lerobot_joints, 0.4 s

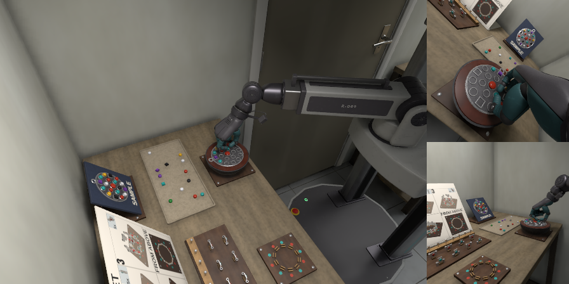R joints 23 90 31 22 -64 -43, 612 -162 63, -5 -2 -100, 97 25 -6, 0, tips 18 36 104, 19 58 104, 7 33 76, -8 29 70, -18 31 62. Torso joints 592. Base. Camera 882 548 828, -21 -69 -69, -96 29 0
{"j1.pos": 23.2, "j2.pos": 89.7, "j3.pos": 31.1, "j4.pos": 22.3, "j5.pos": -63.6, "j6.pos": -43.3, "grip.pos": 0, "thumb_x.pos": 17.8, "thumb_y.pos": 36.3, "thumb_z.pos": 103.9, "index_x.pos": 19.4, "index_y.pos": 58.1, "index_z.pos": 104.3, "middle_x.pos": 6.9, "middle_y.pos": 33.5, "middle_z.pos": 76.4, "ring_x.pos": -8.1, "ring_y.pos": 29.1, "ring_z.pos": 70.0, "little_x.pos": -17.6, "little_y.pos": 30.5, "little_z.pos": 62.1, "t1.pos": 592.0, "forward.pos": 0.0, "left.pos": 0.0, "turn_left.pos": 0.0}

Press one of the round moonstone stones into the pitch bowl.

{"j1.pos": 23.3, "j2.pos": 91.0, "j3.pos": 69.5, "j4.pos": 21.6, "j5.pos": -64.1, "j6.pos": -40.7, "grip.pos": 0, "thumb_x.pos": 17.8, "thumb_y.pos": 32.8, "thumb_z.pos": 103.9, "index_x.pos": 18.4, "index_y.pos": 62.1, "index_z.pos": 105.3, "middle_x.pos": 6.9, "middle_y.pos": 34.7, "middle_z.pos": 83.2, "ring_x.pos": -8.0, "ring_y.pos": 29.3, "ring_z.pos": 75.1, "little_x.pos": -17.4, "little_y.pos": 31.6, "little_z.pos": 67.1, "t1.pos": 592.0, "forward.pos": -0.2, "left.pos": 0.0, "turn_left.pos": 0.0}
